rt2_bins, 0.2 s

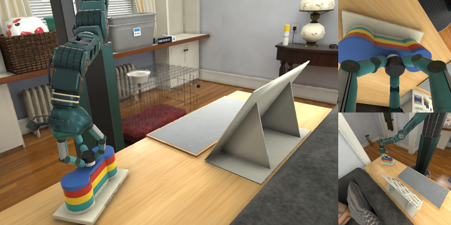R 445 -378 127, -5 27 -96, -20 94 27, 33, tips 0 -25 152, 21 12 152, -22 12 152. Base. Camera 1026 -680 490, -63 67 -38, 74 67 -5

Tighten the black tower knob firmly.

0 128 128 128 128 130 43 224 128 128 128 128 128 128 128 128 128 128 128 128
